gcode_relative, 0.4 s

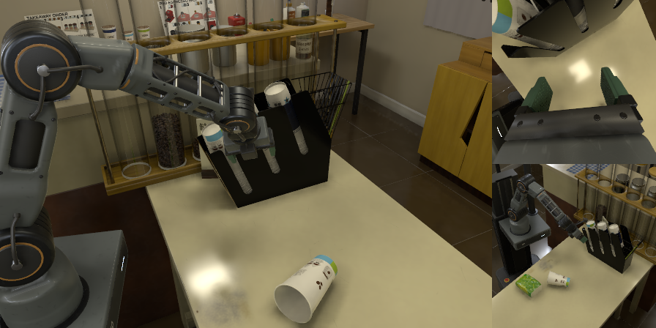R 502 246 1099, 22 54 -81, 98 -13 18, 82. Base. Camera 394 -539 1567, 10 84 -54, 99 -14 -3

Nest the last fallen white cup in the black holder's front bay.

G91 G1 X40.7 Y-62.5 Z-34.4 A-10.5 B2.4 C-13.1 S82.5
